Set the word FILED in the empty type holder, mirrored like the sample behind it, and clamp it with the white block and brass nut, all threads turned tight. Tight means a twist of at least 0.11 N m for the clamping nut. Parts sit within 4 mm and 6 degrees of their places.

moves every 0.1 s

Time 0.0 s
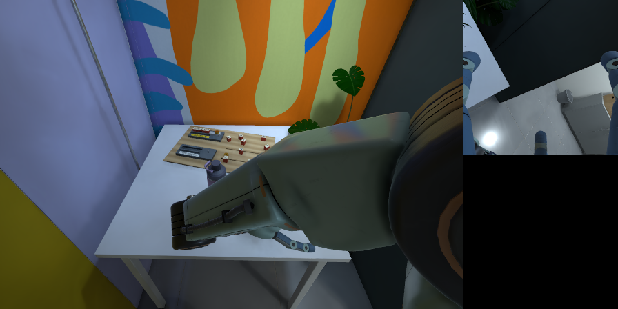C539 R539595321589530534544462419142t500418647i571541647m429541647e534515266 E486539

hold
R500498500
R500493500e500493499
R500486500e499486499
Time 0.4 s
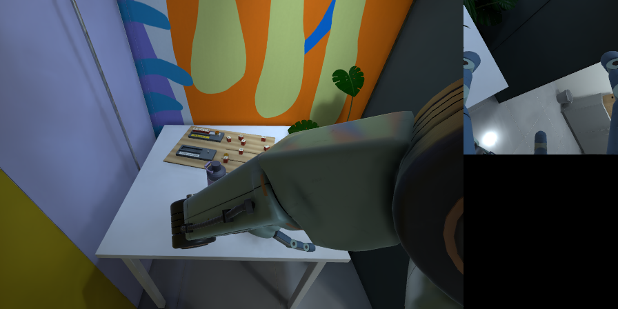C539 R539594321589530534544462419142t500418647i571541647m429541647e534515266 E486539

R500481501e499481499
R500477501e501479498
R500473500e503478496
R500475500e502478497
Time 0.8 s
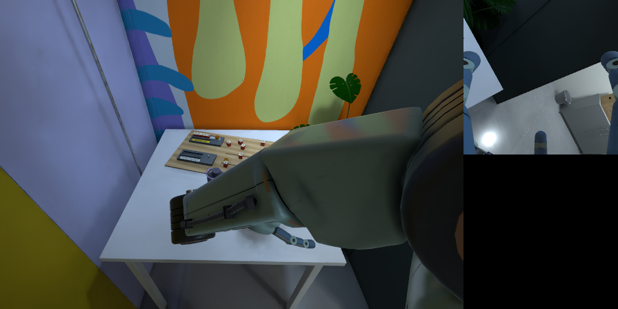C539 R539592322589531534544462419142t500418647i571541647m429541647e535515266 E486539

R500479500e499479500
R499480501e498479501
R499480501e498479501
R500480500e498478500
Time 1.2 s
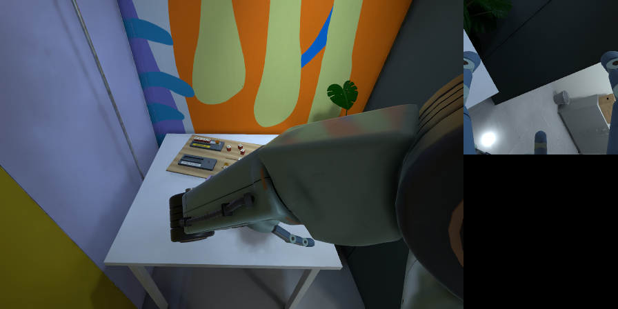C539 R538592322589530534544462419142t500418647i571541647m429541647e534515266 E486539

R501478500501500500500e499477500
R500478501e498476500
R500480501e497477501
R500481500e496477501
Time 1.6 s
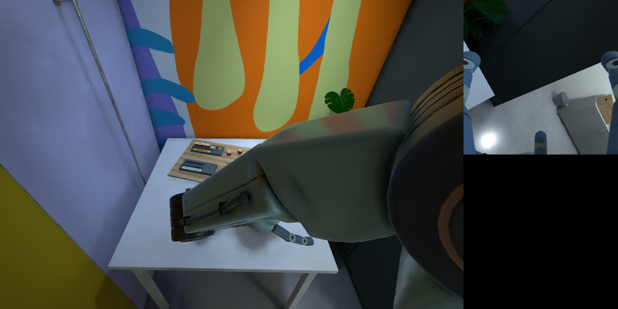C539 R538592323589530534544463418142t500418647i571541647m429541647e533514267 E486539

R500482500e495477502
R500485499e493477503
R500493499499500500500e492483504
hold
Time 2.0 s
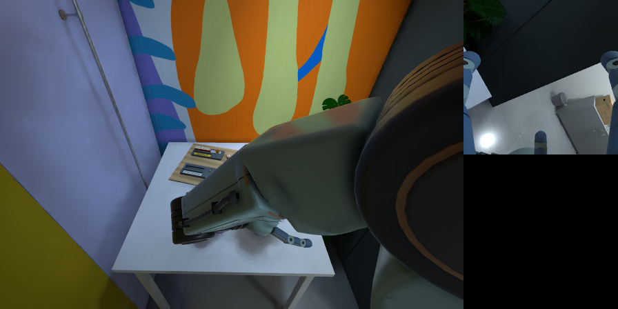C539 R538595324589530534544462419142t500418647i571541647m429541647e530513268 E486539

hold
R501499497
hold
hold
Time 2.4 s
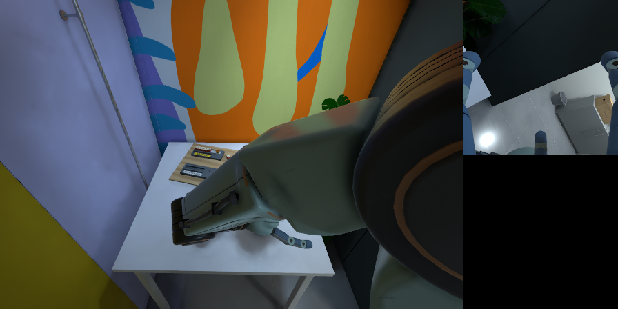C539 R538595323589530534544462419142t500418647i571541647m429541647e530513269 E486539

E500504
E502524
E505553
E507579
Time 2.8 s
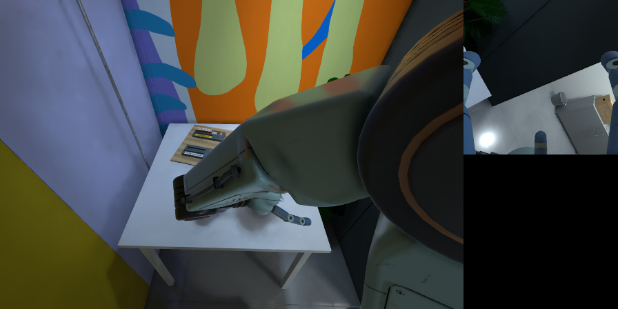C546 R539593324589530533543462418142t500418647i571541647m429541647e531510270 E486546

E507587
E506571
hold
hold
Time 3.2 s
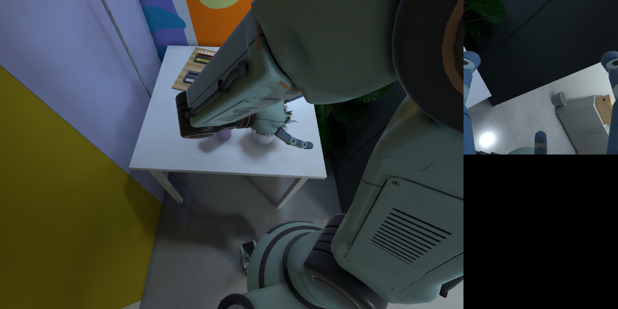C562 R542588328590530531541462417142t500418647i571541647m429541647e532506273 E488562

hold
hold
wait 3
B502501499
B509503496
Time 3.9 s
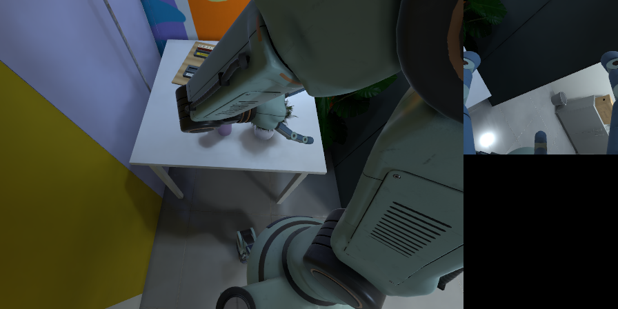C563 R542588328590530531541462417142t500418647i571541647m429541647e531505274 E488563

B519507491
B529511486
B539514481
B547517477
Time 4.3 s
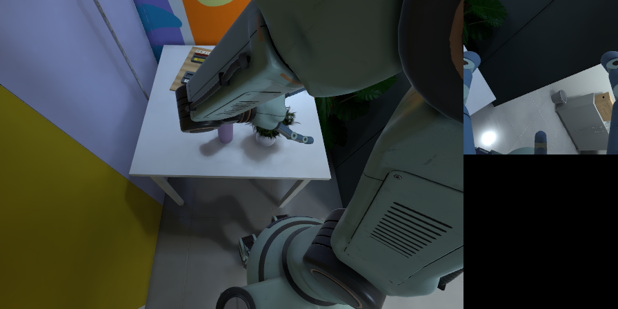C563 R542587328590530531541462417142t500418647i571541647m429541647e532505274 E488563

B554520474
B558521472
B561522471
B562522470
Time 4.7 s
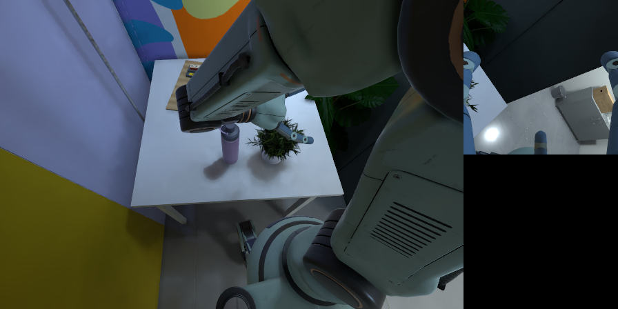C563 R542587328590530531541462417142t500418647i571541647m429541647e530505277 E488563

B561521471
B558520472
B553519474
B547517477
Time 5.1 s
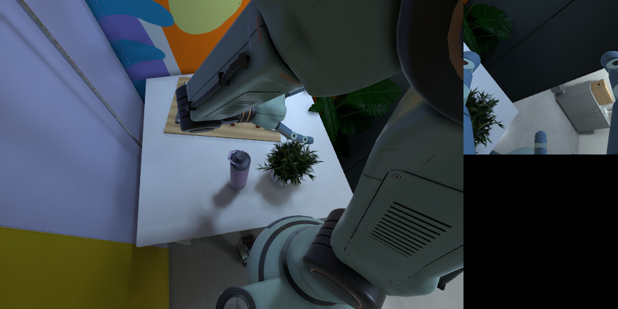C563 R542588328590530530541462417142t500418647i571541647m429541647e532505273 E488563

B540515481
B531511485
B521508489
B510504494
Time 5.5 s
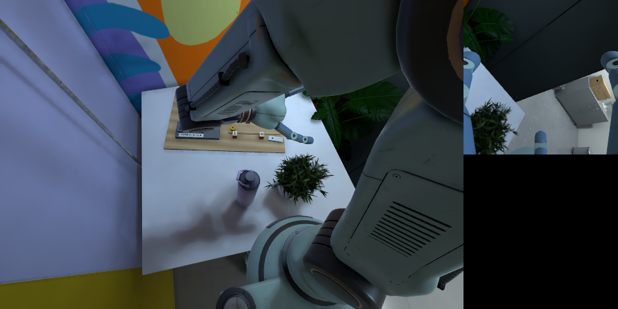C563 R542588328590530530541462417142t500418647i571541647m429541647e532505273 E488563

hold
hold
hold
hold
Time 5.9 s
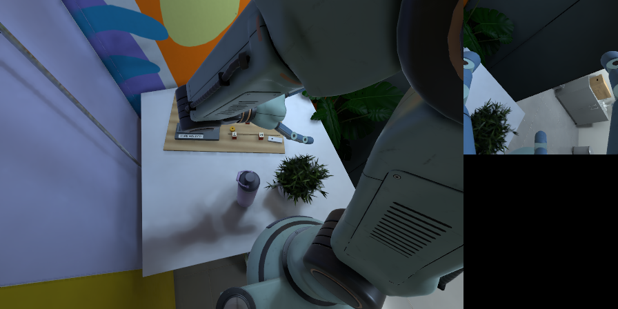C563 R542587328590530531541462417142t500418647i571541647m429541647e531505274 E488563

hold
hold
hold
R498503507506502505500t500507500i494497500m506497500
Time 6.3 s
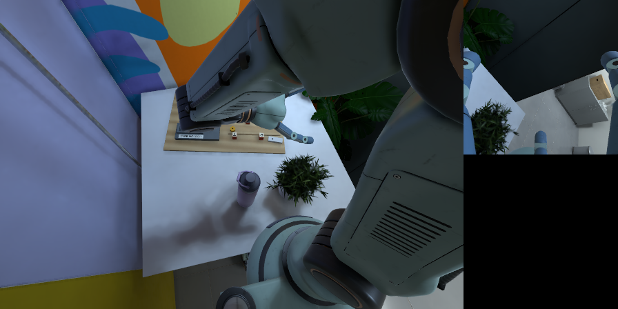C563 R542588328590530530541462417142t500418647i571541647m429541647e532505274 E488563

R495508516513504511500t500512500i490494500m510494500
R494512523518506516500t500511500i490494500m510494500
R492514528522507519500t500509499i491495499m509495499
R492515530524509521500t500506500i491495500m509495500
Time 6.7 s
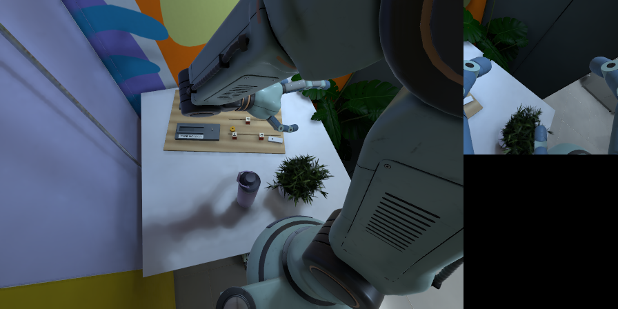C563 R539592337585542532538494408120t500432647i559534647m441534647e531506276 E488563

R492515530524511522500t500505500i490495500m510495500
R491515530523512523500t500505500i490494500m510494500
R491516531523512523500t500507500i490494500m510494500
R492516530522513522500t500508500i490494500m510494500
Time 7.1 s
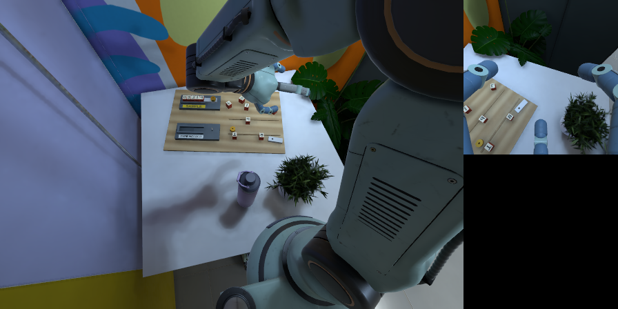C563 R535600351574557535515536408097t500439647i547527647m453527647e531507281 E488563

R492516530521514523500t500508500i490494500m510494500
R491516530520516524500t500508500i490494500m510494500
R492515530519517524500t500508500i490494500m510494500
R492515531518517523500t500509500i489494500m511494500
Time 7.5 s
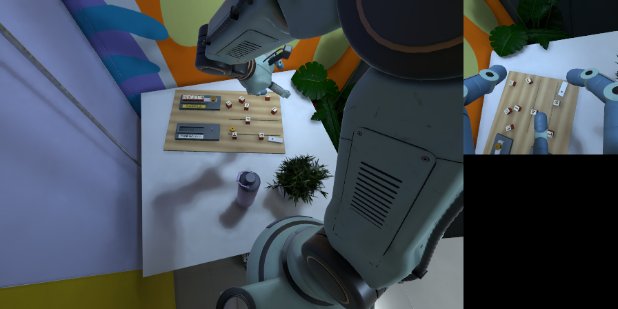C563 R531606363563569537482559421075t500448647i537521647m463521647e531509286 E488563

R492516531517518523500t500511500i489494500m511494500
R492516530515519524500t500512500i495497500m505497500
R492516530514519524500t500512500i495497500m505497500
R492516530514520524500t500513500
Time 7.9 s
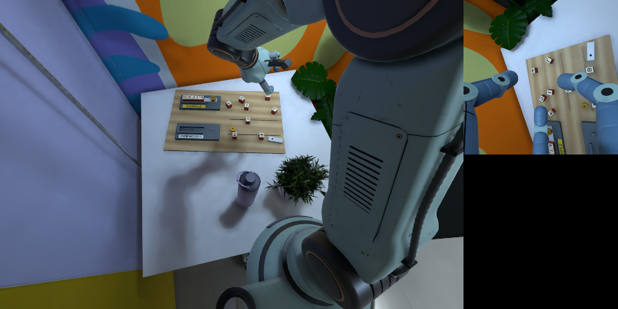C563 R526614378545580539436560451048t500463647i526515647m474515647e531513293 E488563

R492516530513521524500t500504499i493496498m507496498
R492516530511522524500t500512495i482490492m518490492
R492516530509522525500t500503500i501500500m499500500
R492516531508522525500
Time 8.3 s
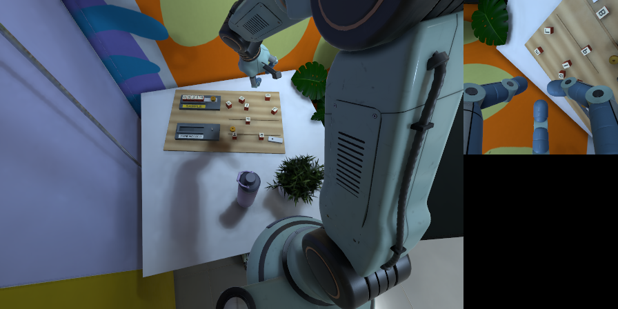C563 R522621392527587541407535487023t500475644i514509643m485508643e532517301 E488563

R492516530507523524500
R492517530506523524500
R492517529505523524500
R493518528503524523500
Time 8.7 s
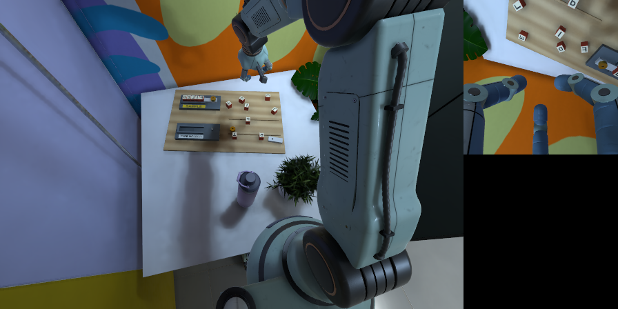C563 R518628405509590542403500523038t500473647i524513646m476513646e533524311 E488563

R494520526501525522500
R494522523499526521500
R495523520497527519500
R496524517495528517500
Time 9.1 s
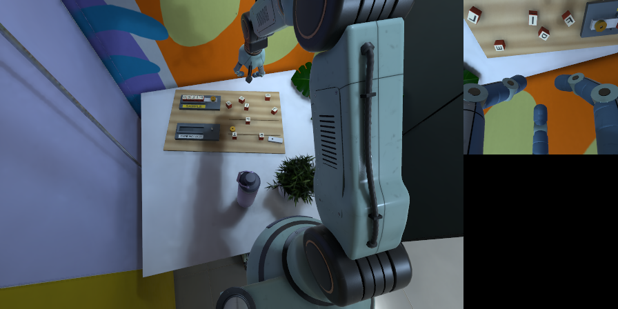C563 R515638415497592539424473559038t500473647i524513646m476513646e534533321 E488563

R497525514494528515500
R497526511493529512500
R498527508492529510500
R498528506491529508500
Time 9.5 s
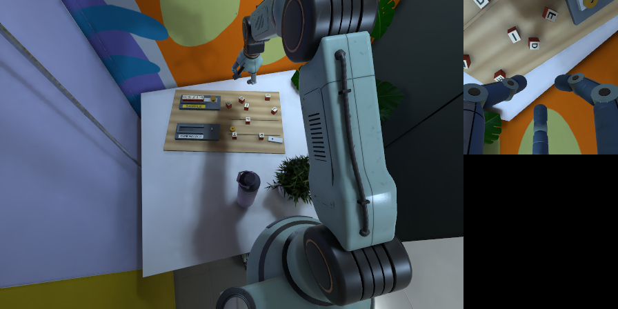C563 R513649420494595530463470588038t500473647i524513646m476513646e533545329 E488563

R499528506491529507500
R499528506491530505500
R499528505491530504500
R499529505491530504500
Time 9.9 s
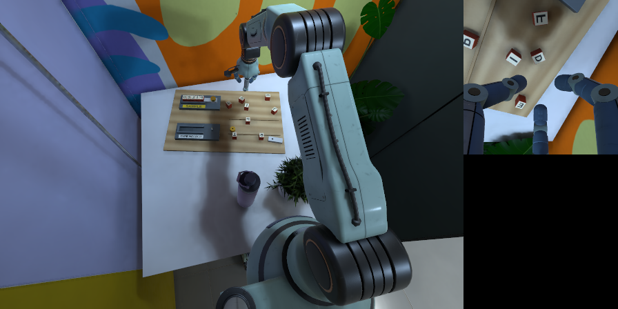C563 R513661422497598518507482598038t500473647i524513646m476513646e531559337 E488563

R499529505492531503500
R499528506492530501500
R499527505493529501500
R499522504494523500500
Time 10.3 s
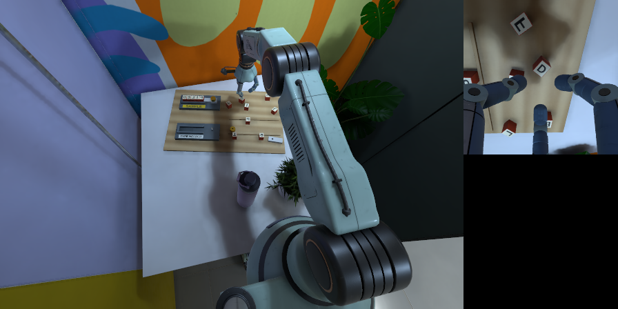C563 R512672424499600507546494589038t500473647i524513646m476513646e530579342 E488563

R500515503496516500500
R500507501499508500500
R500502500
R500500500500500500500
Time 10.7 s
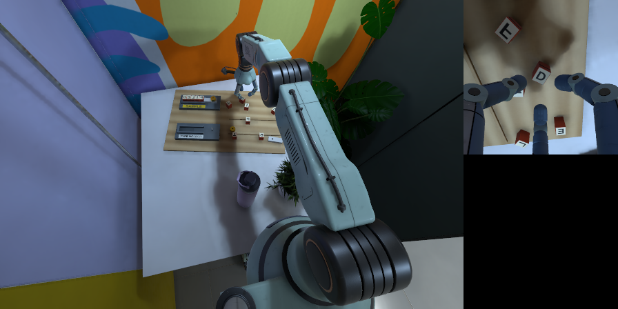C563 R512678425500600503563498578038t500473647i524513646m476513646e530587343 E488563

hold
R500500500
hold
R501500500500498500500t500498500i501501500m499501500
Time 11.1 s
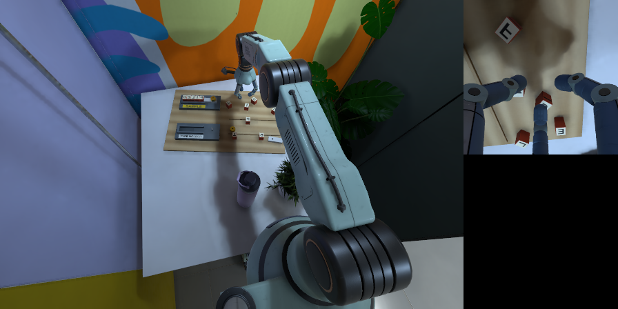C563 R512678425500600503563498578038t500473647i524513646m476513646e530587343 E488563

R505500501500491500500
R512501501499481500500t500499500
R519501501499469499500
R524501502499460499500
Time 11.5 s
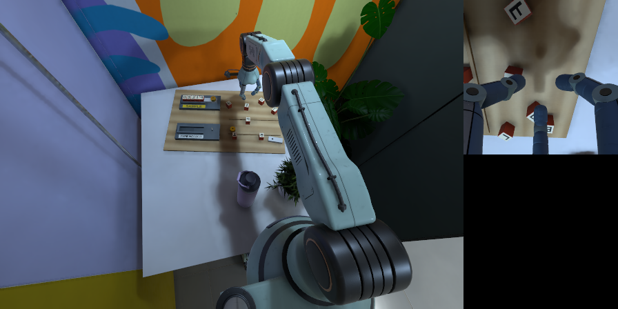C563 R516678425500600502546498589041t500471647i525514647m475514647e533587344 E488563

R525500502499458500500
R525501501498460500500
R520501501499468500500
R512501501499478500500
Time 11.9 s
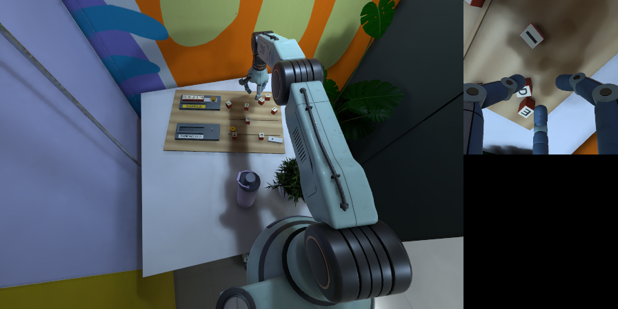C563 R527678426500600500483499599041t500471647i525514647m475514647e538588345 E488563

R506500501499489499500
R502500500500496499500
hold
hold
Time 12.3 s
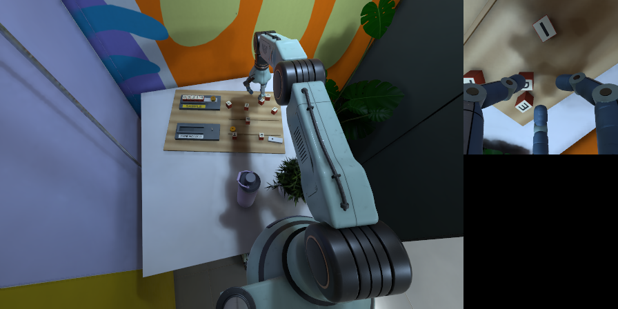C563 R529678427500600500472500596041t500471647i525514647m475514647e539588345 E488563

R502501498500511500500
R504500496500523500500
R506500495500534500500
R508500493500543500500
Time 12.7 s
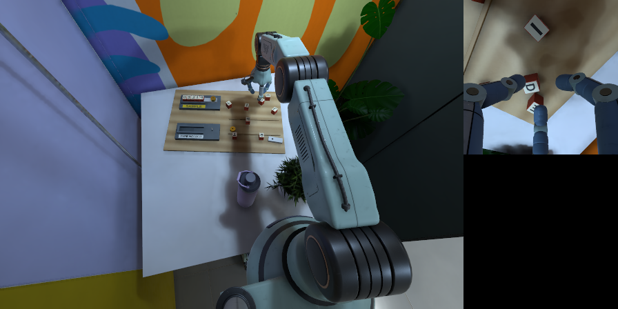C563 R530678425500600500503500600041t500471647i525514647m475514647e539585345 E488563

R509500492500546500500
R509499493500544500500
R507500495500535500500
R505500496500524500500
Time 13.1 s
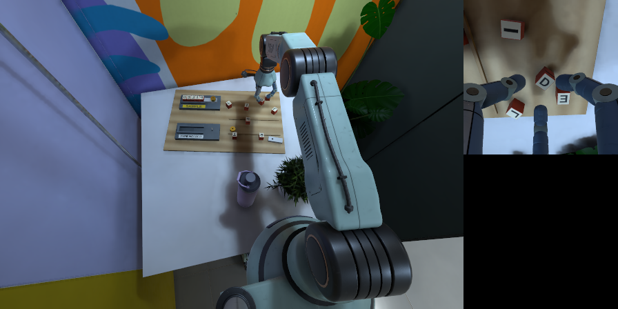C563 R534678422500600500561500579041t500471647i525514647m475514647e541580344 E488563

R502500498500512500500
R500500500500504500500
hold
R500500500
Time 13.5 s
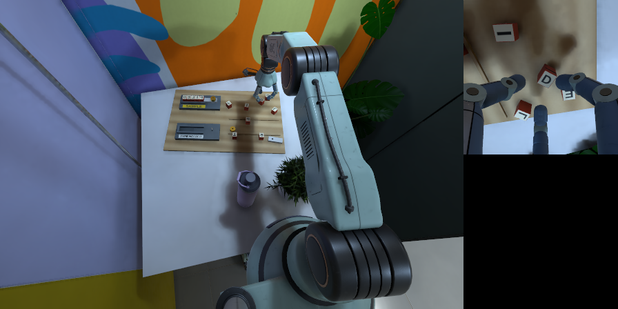C563 R534678422499600500570501571041t500471647i525514647m475514647e542579344 E488563

R500501500
R497509500501499499500
R495518500
R496521500
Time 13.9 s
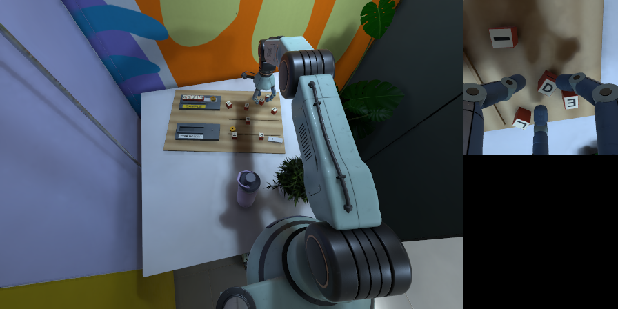C563 R533683422500600500569499572041t500471647i525514647m475514647e541581344 E488563

R498519501
R499511501
R500504500
hold
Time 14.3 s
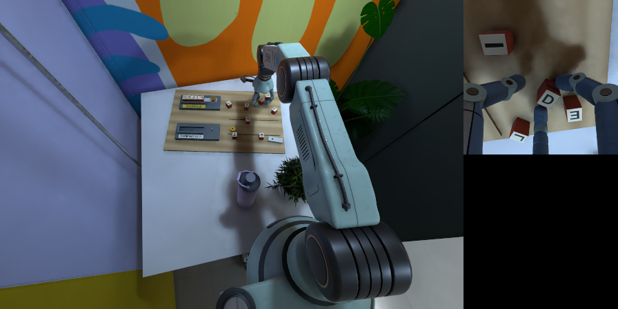C563 R533688422500600500569499572041t500471647i525514647m475514647e540586345 E488563

hold
Ri498499501m502499501
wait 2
Ri498499501m502499501
Ri498499501m502499501
Rm502499501
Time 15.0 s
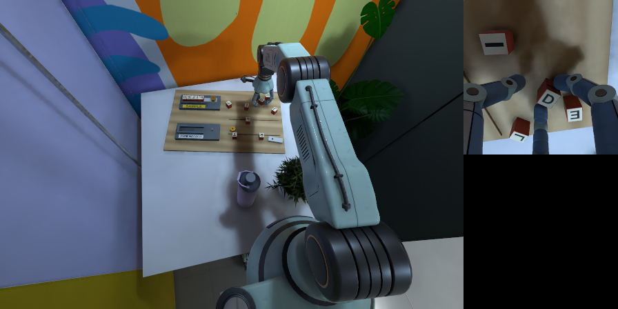C563 R533687422500600500569499572037t500471647i522513648m478513648e540586345 E488563

Ri498499501m502499501
Ri498499500m502499500
Ri497499500m503498500
Ri497498500m503498500
Ri497498500m503498500
Ri497498499m504498499
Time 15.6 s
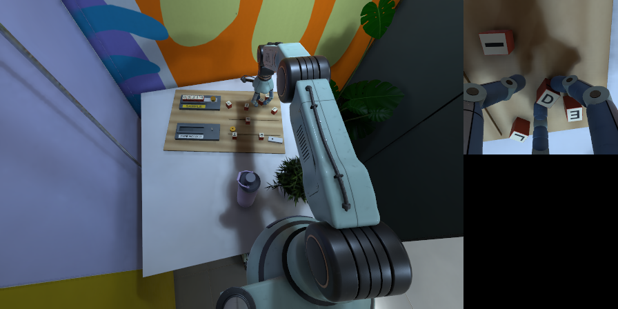C563 R533687422500600500569499572032t500471647i519511649m481510649e540586345 E488563

R500498500i496498499m505498499
R500490500
R499481500i496499499m504499499
R496472496
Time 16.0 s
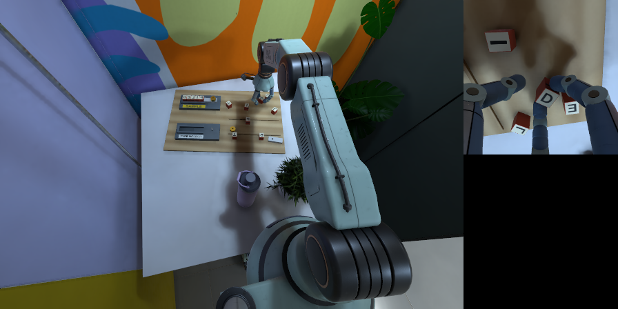C563 R533683422500600501569499572031t500471647i519510649m482509649e540582345 E488563

R493472491
R492492489
R493515490500499499500
R496523494
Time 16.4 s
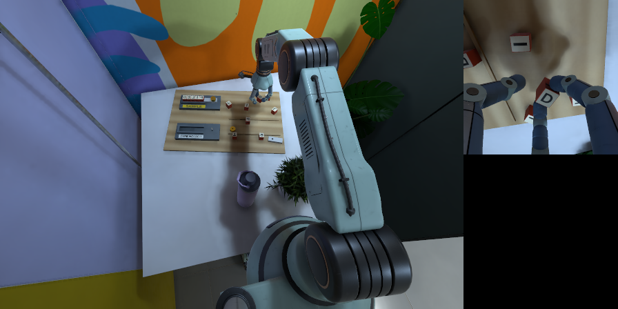C563 R530680418501600501569499572031t500471647i519510649m482509649e539574343 E488563

R498519498
R500511500
R500504500
hold
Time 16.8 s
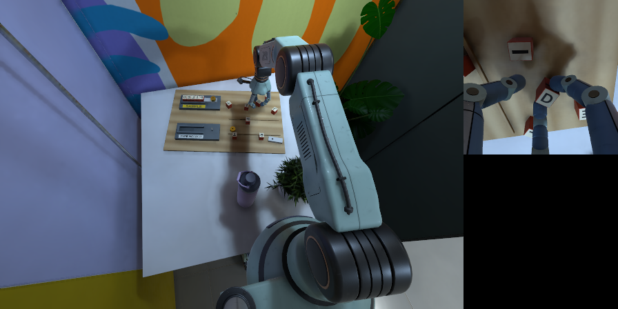C563 R529685417501600501569499573031t500471647i519510649m482509649e538578344 E488563

hold
R501502501499500501500
R501505501499501501500
R501506501499501500500
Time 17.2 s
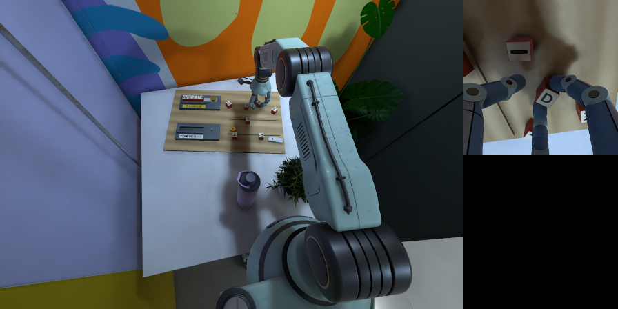C563 R530687417500600500569500572031t500471647i519510649m482509649e538579344 E488563

R501505501
hold
hold
hold
Ri498500499m502500499
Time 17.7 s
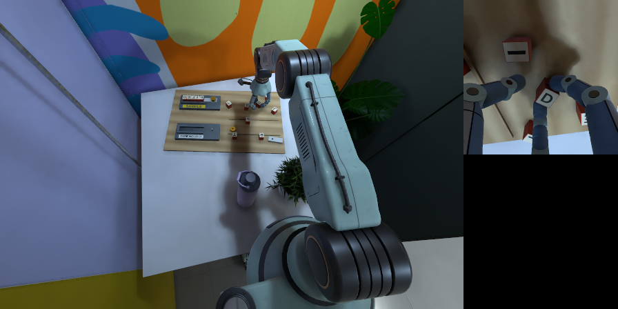C563 R530687418501600499569500572031t500471647i519510649m482509649e539581344 E488563

Ri500499500m501500500
Rt500498500i502501500m498501500
Rt500495500i504502500m496502500
Rt500496500i504503500m496503500
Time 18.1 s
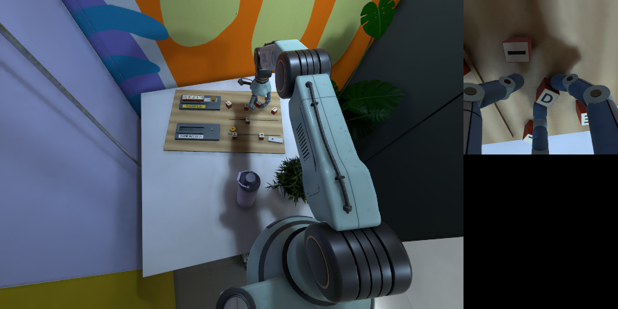C563 R530687418501600499569500572037t500468647i522511649m480511649e539581344 E488563

Rt500501500i506504499m494504499
Rt500505500i504503498m495504498
Ri501502498m497502498
Rm500501499
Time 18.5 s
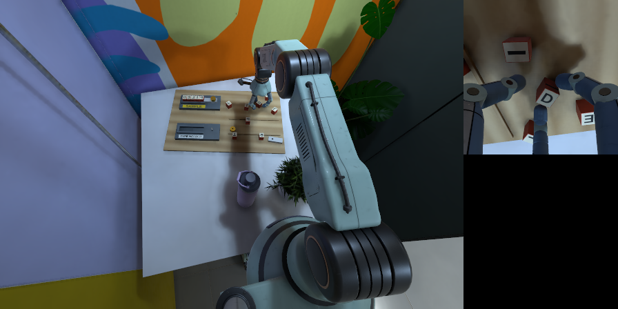C563 R530687418501600499569500572041t500472647i525514647m475514647e539581344 E488563

hold
R500494501i499500500
R500483501
R501478501
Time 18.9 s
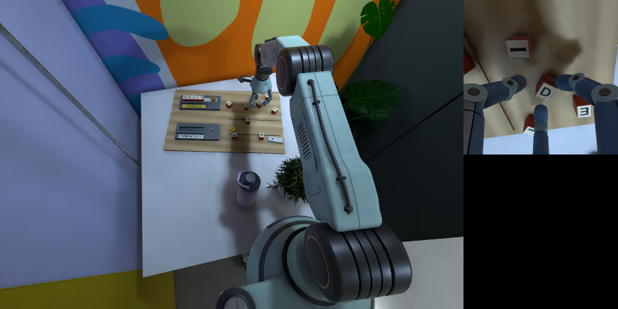C563 R530683418501600500569500572040t500472647i524514647m476514647e539579344 E488563

R502480502500501501500
R502486503
hold
hold
